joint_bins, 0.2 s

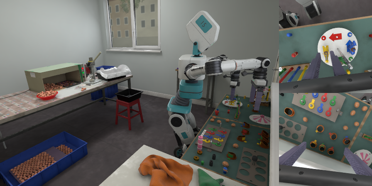R joints 130 63 -123 101 -73 90 -145, 440 -363 1002, 0 0 -100, 4 100 0, 128. L joints 91 38 -101 113 -93 80 -120, 399 133 853, 0 0 -100, 27 96 0, 32. Torso joints 337. Base. Camera 114 -1532 1448, -33 89 -33, 94 33 -4

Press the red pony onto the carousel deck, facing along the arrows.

128 128 128 128 128 128 128 255 134 119 135 136 136 135 170 63 128 128 128 128
